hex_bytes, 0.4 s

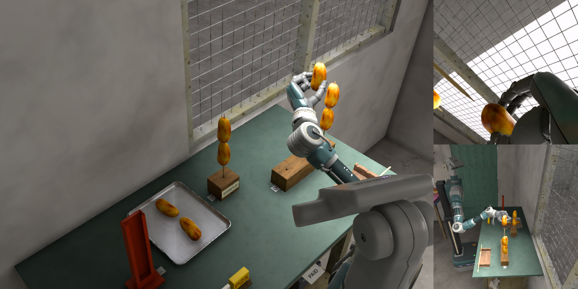R 278 724 1075, 66 -26 70, -72 2 69, 29, tips 15 23 124, 24 68 126, 6 67 125, -10 43 56, -22 42 51. Base. Camera 1930, 0 67 74, 100 0 0

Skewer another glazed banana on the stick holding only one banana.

81980586288A7AD818D9D800800800800800800800800800800800800800800800800800800
